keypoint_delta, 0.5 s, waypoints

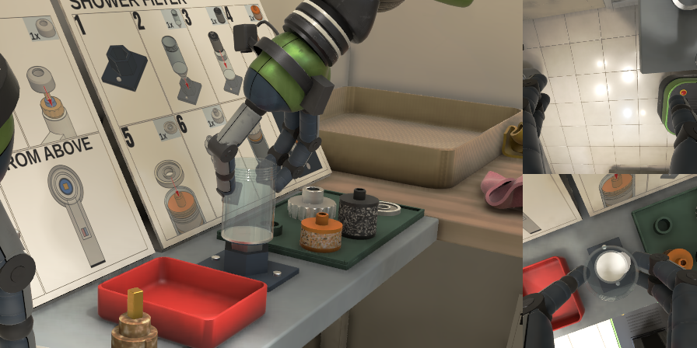R 2 217 825, -27 92 29, 71 -2 71, 44, tips 0 -30 145, 12 30 147, -12 30 146. L -159 192 348, -17 99 -1, 65 12 75, 126, tips 0 75 145, 12 -74 147, -12 -74 147. Base. Camera 1179, 1 25 97, 100 -5 0

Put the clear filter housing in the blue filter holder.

R500507500511499510490500489t500515496i500486497m500487497 L500500500 B500500500
